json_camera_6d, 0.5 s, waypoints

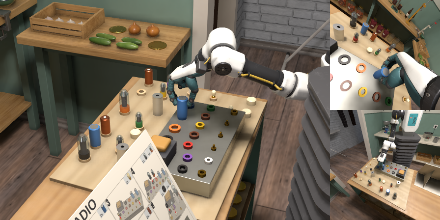R 51 -25 1467, 0 85 53, -91 -22 36, 23, tips 14 27 124, 24 65 125, 5 64 125, -10 43 56, -22 41 51. Base. Camera 882, 0 -85 -53
{"arm": {"position": [0.051, -0.025, 1.467], "rotation": [-0.423, 0.479, -0.769, -0.906, -0.221, 0.361], "gripper": 0.023, "thumb": [0.014, 0.027, 0.124], "index": [0.024, 0.065, 0.125], "middle": [0.005, 0.064, 0.125], "ring": [-0.010, 0.043, 0.056], "little": [-0.022, 0.041, 0.051]}, "base": [0.000, 0.000, 0.000]}

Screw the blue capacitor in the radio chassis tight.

{"arm": {"position": [0.050, -0.025, 1.466], "rotation": [-0.989, 0.080, -0.121, -0.145, -0.521, 0.841], "gripper": 0.005, "thumb": [0.022, 0.063, 0.108], "index": [0.021, 0.047, 0.118], "middle": [0.006, 0.046, 0.117], "ring": [-0.011, 0.043, 0.056], "little": [-0.021, 0.041, 0.051]}, "base": [0.000, 0.000, 0.000]}
